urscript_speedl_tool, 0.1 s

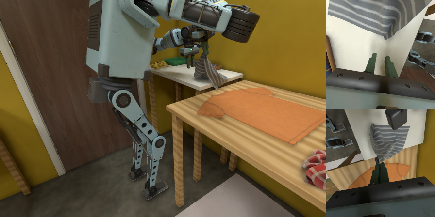R 224 150 963, 21 97 13, 82 -24 52, 2. L 166 256 1132, 9 100 4, -88 10 -47, 25. Base. Camera 1127, -3 44 90, 100 6 0

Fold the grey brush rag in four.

speedl(in_tool([0.000, 0.000, 0.000, 0.00, 0.00, 0.00]), a=5) # right
rq_move(248) # right
speedl(in_tool([0.065, 0.034, 0.023, -0.22, -0.04, -0.10]), a=5) # left
rq_move(205) # left
set_base([0.000, 0.000, 0.00])
